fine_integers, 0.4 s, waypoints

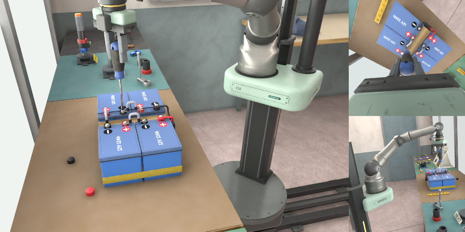R 580 -190 1045, 0 -1 -100, 3 100 -1, 31. Camera 1133 392 1312, -70 -51 -50, -58 81 -1
58018,-19000,104537,534,31387,-115,3143

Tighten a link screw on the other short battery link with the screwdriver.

58017,-19000,104937,-10957,29451,-37,103
